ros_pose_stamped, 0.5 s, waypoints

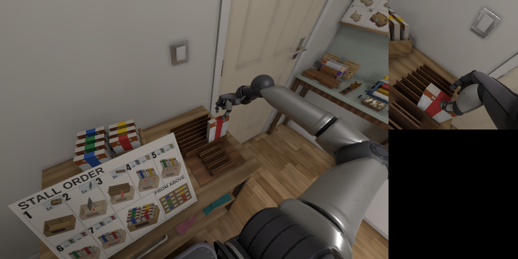R 485 -362 206, 0 29 -96, 100 1 0, 19, tips 13 18 105, 12 61 105, 5 37 62, -8 34 55. Base. Head -29 49. Camera 119 -40 649, 58 -32 -75, -48 -88 0
pose: {position: {x: 0.4851, y: -0.3624, z: 0.2057}, orientation: {x: -0.695, y: -0.703, z: -0.104, w: 0.106}}
gripper: {position: 0.0186}
thumb: {thumb_x: 0.0126, thumb_y: 0.0176, thumb_z: 0.1049}
index: {index_x: 0.0125, index_y: 0.0610, index_z: 0.1054}
middle: {middle_x: 0.0053, middle_y: 0.0366, middle_z: 0.0618}
ring: {ring_x: -0.0081, ring_y: 0.0341, ring_z: 0.0550}
base: {forward: 0.0000, left: 0.0000, turn_left: 0.000}
head: {pan: -0.500, tilt: 0.849}

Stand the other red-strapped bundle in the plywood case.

pose: {position: {x: 0.4875, y: -0.3623, z: 0.1755}, orientation: {x: -0.695, y: -0.704, z: -0.105, w: 0.102}}
gripper: {position: 0.0081}
thumb: {thumb_x: 0.0126, thumb_y: 0.0257, thumb_z: 0.1049}
index: {index_x: 0.0125, index_y: 0.0543, index_z: 0.1054}
middle: {middle_x: 0.0057, middle_y: 0.0369, middle_z: 0.0615}
ring: {ring_x: -0.0081, ring_y: 0.0342, ring_z: 0.0545}
base: {forward: 0.0000, left: 0.0001, turn_left: 0.000}
